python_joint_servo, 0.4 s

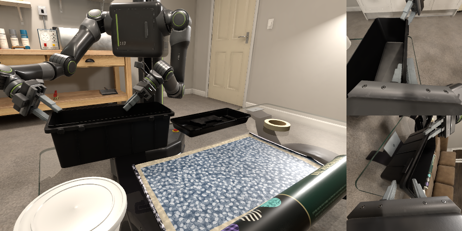R joints 48 10 43 66 -90 0, 648 -83 134, -5 82 -57, -3 57 82, 43. L joints 4 -2 116 -147 82 -47, 494 102 134, 51 -57 -64, -79 -61 -8, 13. Torso joints 440. Camera 1156 429 336, -93 -20 -31, -21 98 1
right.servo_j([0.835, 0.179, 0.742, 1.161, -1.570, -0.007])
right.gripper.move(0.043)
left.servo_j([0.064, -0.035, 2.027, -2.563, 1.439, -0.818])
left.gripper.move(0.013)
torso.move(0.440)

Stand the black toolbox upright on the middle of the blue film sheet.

right.servo_j([0.830, 0.179, 0.749, 1.165, -1.563, -0.005])
right.gripper.move(0.021)
left.servo_j([0.063, -0.037, 2.027, -2.566, 1.437, -0.822])
left.gripper.move(0.000)
